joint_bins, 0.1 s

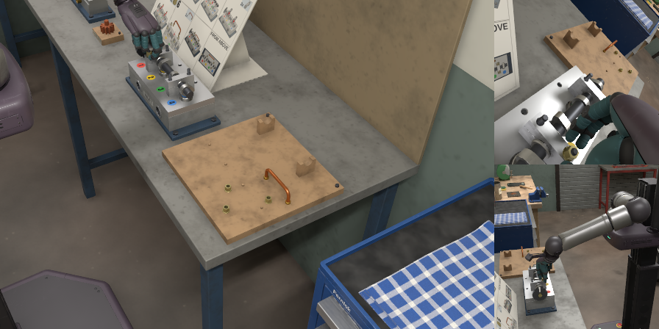R joints -76 78 -66 91 37 57 85, 503 178 115, 0 1 -100, 25 -97 -1, 20, tips 15 29 125, 23 64 125, 6 65 125, -10 40 66, -21 39 60. Torso joints 853. Base. Camera -13 -1066 971, 41 60 -69, 84 -53 3

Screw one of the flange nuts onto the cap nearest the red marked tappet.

128 128 128 128 128 128 128 55 128 128 128 128 128 128 128 128 128 128 128 128 128 128 128 128 128 128 128
